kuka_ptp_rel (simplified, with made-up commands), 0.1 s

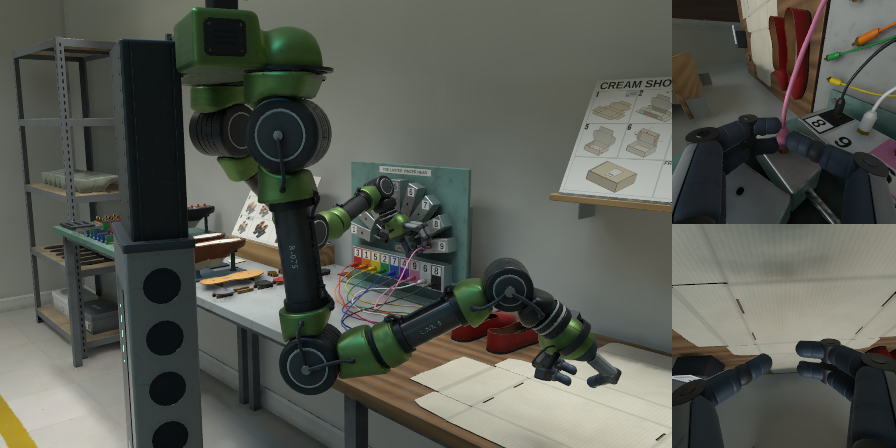R joints 35 0 121 0 -69 -132, 515 -440 125, 55 20 -81, -35 94 0, 23, tips 0 -20 130, 12 20 130, -12 20 130. L joints 27 39 71 23 -101 -90, 704 351 184, 41 -79 -46, -5 49 -87, 4, tips 0 10 125, 12 -11 130, -12 -11 130. Torso joints 597. Base. Camera -255 -1171 564, 40 90 -17, 92 -40 -1

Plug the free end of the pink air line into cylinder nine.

R: PTP_REL {A1 -0.05, A2 0.05, A3 -0.09, A4 -0.05, A5 0.02, A6 0.04}
R: GRIP(22.9)
L: PTP_REL {A1 -0.05, A2 0.58, A3 -1.14, A4 -0.06, A5 0.51, A6 -0.17}
L: GRIP(0.0)
L: SET_thumb({thumb_x 0.0, thumb_y -2.0, thumb_z -2.5})
L: SET_index({index_x 0.0, index_y 2.0, index_z -2.0})
L: SET_middle({middle_x 0.0, middle_y 2.0, middle_z -2.0})
SET_base({forward -0.3, left -0.1, turn_left 0.03})
